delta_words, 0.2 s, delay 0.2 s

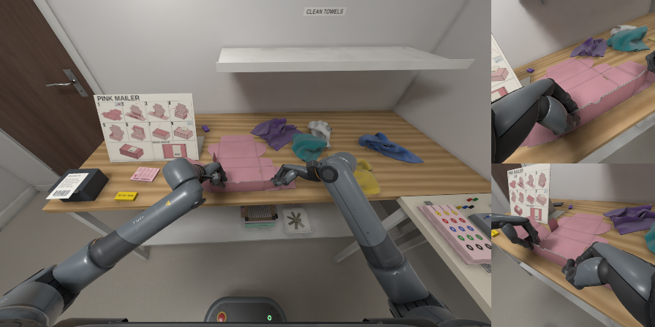R 112 488 351, -57 75 -32, -29 18 94, 0, tips 40 64 101, 25 42 66, 6 40 65, -15 76 110. L -88 508 386, 34 94 -1, -5 1 -100, 0, tips 17 -39 122, 24 -53 124, 6 -52 123, -13 -51 120. Base. Head 0 46. Camera 563, 0 72 70, 100 0 0

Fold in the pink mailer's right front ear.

R left 59 up 3 away 29 tipnear 3 cw 9 tipright 4t500501499i500500499m500500500r500504503 L down 4 tipaway 0t502480492i499515493m500506497r500502499 B500500500 E499500
